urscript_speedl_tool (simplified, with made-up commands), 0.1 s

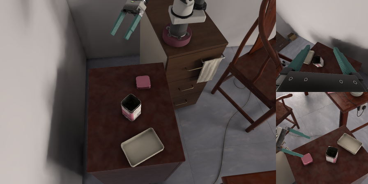R -71 536 589, -49 46 -74, -65 37 66, 80. Camera 917, 0 86 52, 100 0 0

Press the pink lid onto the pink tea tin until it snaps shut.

speedl(in_tool([-0.159, 0.017, 0.033, -0.38, -0.45, 0.38]), a=5)
rq_move(0)
